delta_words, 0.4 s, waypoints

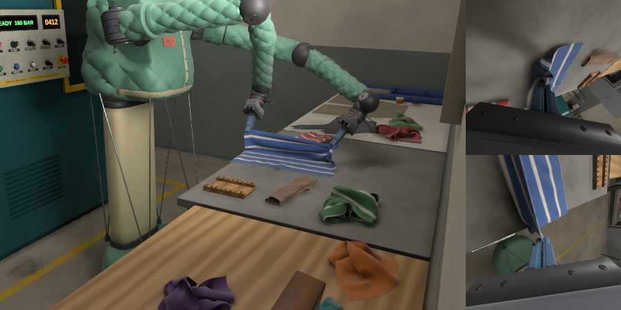R 75 507 1835, -28 80 -53, -36 -60 -71, 2. L 407 509 1669, -61 76 -20, -39 -52 -76, 2. Base. Camera 1393, 1 32 95, 100 -2 0

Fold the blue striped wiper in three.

R right 16 down 37 away 29 tipaway 0 close 2 L right 17 down 36 away 30 tipaway 0 close 2 B500500500
